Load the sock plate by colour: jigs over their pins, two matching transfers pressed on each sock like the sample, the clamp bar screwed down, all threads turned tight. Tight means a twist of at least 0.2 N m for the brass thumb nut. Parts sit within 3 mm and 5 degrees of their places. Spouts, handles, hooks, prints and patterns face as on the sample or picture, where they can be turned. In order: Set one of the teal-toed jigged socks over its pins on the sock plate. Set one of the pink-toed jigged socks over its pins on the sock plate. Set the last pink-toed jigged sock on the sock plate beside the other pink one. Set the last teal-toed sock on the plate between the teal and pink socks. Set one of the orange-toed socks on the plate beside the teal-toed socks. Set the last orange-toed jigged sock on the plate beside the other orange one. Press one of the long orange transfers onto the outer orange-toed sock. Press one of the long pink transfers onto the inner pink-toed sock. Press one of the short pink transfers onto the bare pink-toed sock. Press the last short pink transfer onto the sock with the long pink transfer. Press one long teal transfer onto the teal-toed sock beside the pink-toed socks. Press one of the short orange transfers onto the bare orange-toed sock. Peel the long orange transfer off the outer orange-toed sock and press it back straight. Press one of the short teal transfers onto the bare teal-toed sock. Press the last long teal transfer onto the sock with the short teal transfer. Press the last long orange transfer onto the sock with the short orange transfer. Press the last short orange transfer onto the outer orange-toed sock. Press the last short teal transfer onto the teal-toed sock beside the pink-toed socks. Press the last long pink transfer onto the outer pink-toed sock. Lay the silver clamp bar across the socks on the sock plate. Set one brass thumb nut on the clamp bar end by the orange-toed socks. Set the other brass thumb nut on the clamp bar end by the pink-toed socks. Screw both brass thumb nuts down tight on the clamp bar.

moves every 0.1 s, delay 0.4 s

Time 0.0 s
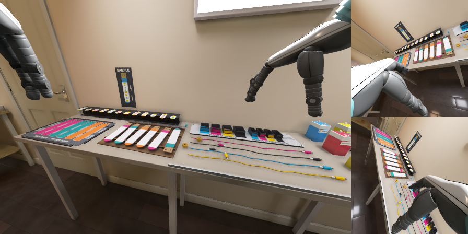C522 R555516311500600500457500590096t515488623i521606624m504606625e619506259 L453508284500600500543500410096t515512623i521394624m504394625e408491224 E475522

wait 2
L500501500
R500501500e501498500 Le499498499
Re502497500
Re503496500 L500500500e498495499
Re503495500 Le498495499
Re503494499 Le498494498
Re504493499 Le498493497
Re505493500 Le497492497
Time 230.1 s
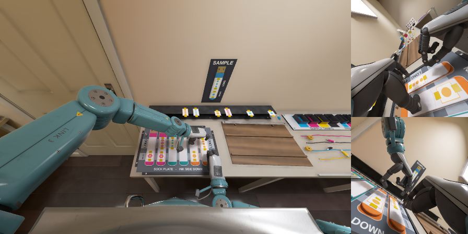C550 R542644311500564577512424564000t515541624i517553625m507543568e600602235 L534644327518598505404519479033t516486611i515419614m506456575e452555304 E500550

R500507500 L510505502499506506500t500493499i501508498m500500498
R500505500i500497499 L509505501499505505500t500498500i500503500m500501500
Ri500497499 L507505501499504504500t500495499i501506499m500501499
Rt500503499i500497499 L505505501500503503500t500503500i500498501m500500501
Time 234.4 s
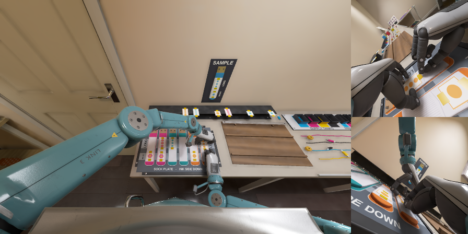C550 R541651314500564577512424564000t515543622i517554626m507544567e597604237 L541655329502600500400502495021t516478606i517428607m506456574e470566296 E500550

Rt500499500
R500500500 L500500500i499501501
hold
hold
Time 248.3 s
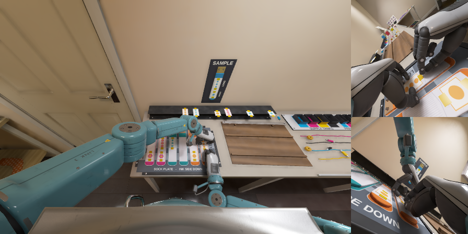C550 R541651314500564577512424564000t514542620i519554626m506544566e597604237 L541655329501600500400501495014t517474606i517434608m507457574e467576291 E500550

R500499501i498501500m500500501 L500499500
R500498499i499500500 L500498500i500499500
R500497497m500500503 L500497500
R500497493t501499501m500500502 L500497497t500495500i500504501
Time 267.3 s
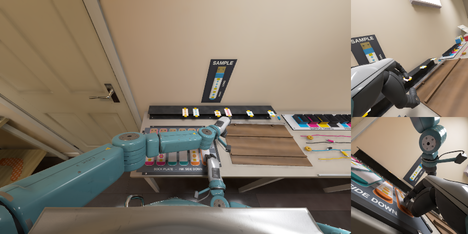C550 R541652308500570572513429569000t513546617i520553626m506545565e599603233 L566631339550583523467543416017t517476607i517431608m506456574e467583286 E500550

L471511493486486517500e506491503
L475509489487489515500e506493503
L480506489488492513500e505494501
L485504490491495510500e504495501
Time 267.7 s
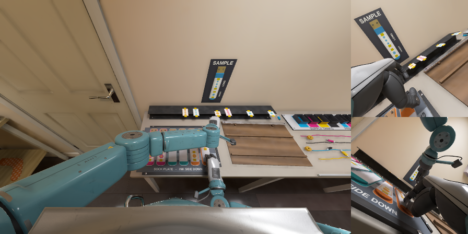C550 R541652308500570572513429569000t513546617i520553626m506545565e599603233 L554636342526594520487524404017t517476607i517431608m506456574e469581287 E500550

L490503492493497507500
L494501495
L498500499
hold
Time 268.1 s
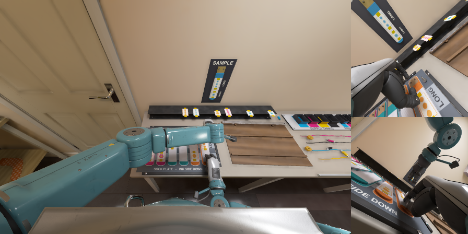C550 R541652308500570572513429569000t513546617i520553626m506545565e599603233 L543639337505600505498505400017t517476607i517431608m506456574e471578288 E500550

hold
hold
hold
Rt501496503
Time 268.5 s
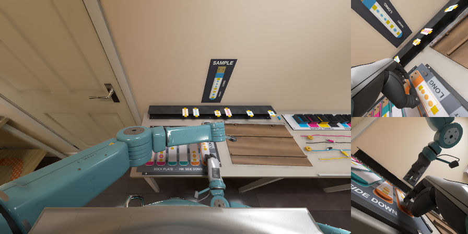C550 R541652308500570572513429569000t513546617i520553626m506545565e599603233 L541640335500600500500500400017t517476607i517431608m506456574e471577288 E500550

hold
Ri500498500 L500500500
Rt501496502 Le501492504
Le501488507
L500502501
L500507501
L499514502
L499520502e506510490
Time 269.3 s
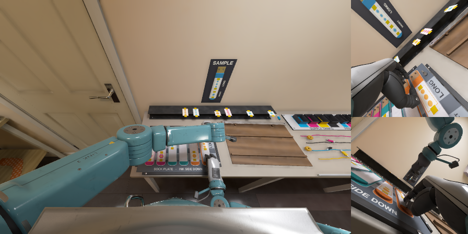C550 R541652308500570572513429569000t513546618i520554627m506545565e599603233 L541640335500600501500501400017t517476607i517431608m506456574e472576289 E500550

L499521503e508510489
L499516502
L500509501500500500500
hold
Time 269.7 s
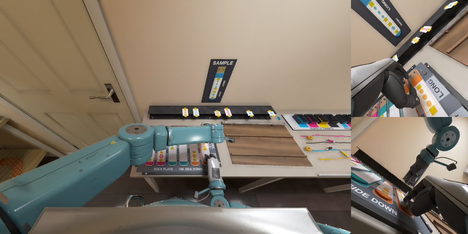C550 R541652308500570572513429569000t513546618i520554627m506545565e599603233 L540644336500600500500500400017t517476607i517431608m506456574e473575289 E500550

Rt501495501
hold
hold
L499500501
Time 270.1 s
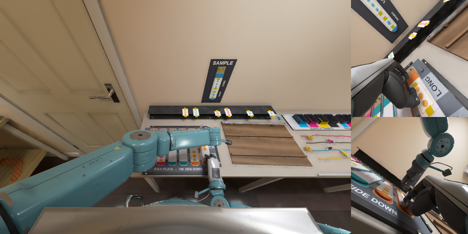C550 R541652308500570572513429569000t513546618i520554627m506545565e599603233 L540650336500600500500500400017t517476607i517431608m506456574e475578285 E500550

R498502500t500496502 L498500501 B500498500
R495502500 L495501500 B500496500
R492502500 L493501500 B500493500
R490502500 L491500500 B500490500
R488502500 L488500500 B500488500
R486502500 L487500500 B500487500
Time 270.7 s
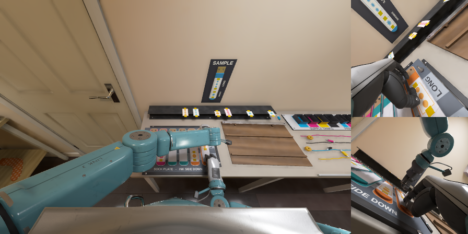C550 R541652308500570572513429569000t513545618i520553626m506545565e599603233 L540650336500600500500500400017t517476607i517431608m506456574e475578286 E500550

R485502500 L486500500 B500486500
R485502500 L485500501 B500486500
R486502500 L486500501 B500486500
R486502500 L487500500 B500487500
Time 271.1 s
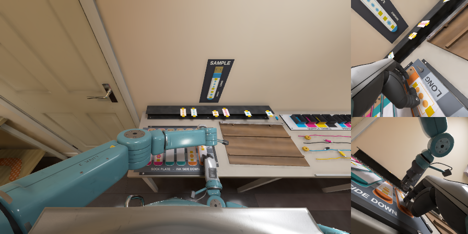C550 R537652308500570572513429569000t513545618i520553626m506545565e596605233 L536650336500600500500500400017t517476607i517431608m506456574e470579288 E500550

R488503500 L488500500 B500489500
R490502500 L490500500 B500491500
R493502500 L492500500 B500493500
R495502500 L496500500 B500496500
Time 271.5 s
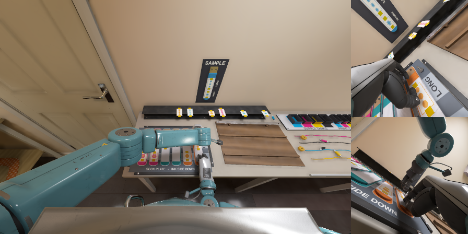C550 R531652308500570572513429569000t513545618i520553626m506545565e591607233 L530650336500600500500500400017t517476607i517431608m506456574e462581290 E500550

hold
Rt500495502
hold
hold
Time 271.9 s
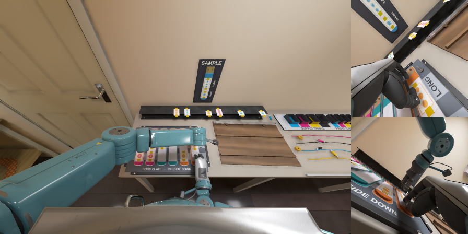C550 R527652308500570572513429569000t514545618i520553626m506545565e588608233 L526650336500600500500500400017t517476607i517431608m506456574e457581291 E500550

R500500500500500500500 Lt500499500i500501500
L500501500
Rt501496501 L500502500e501504497
Rt501497501 L500503500500499500500e501506495
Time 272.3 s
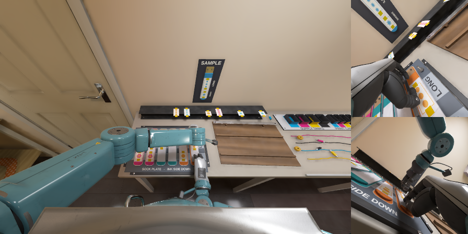C550 R526652308500570572513429569000t513545618i520553626m506545565e587609233 L525650336500600500500500400017t517476607i517431608m506456574e457581291 E500550

L500505500e502507494
L500506501500499500500e503505495
L500506501500498500500
L500506500
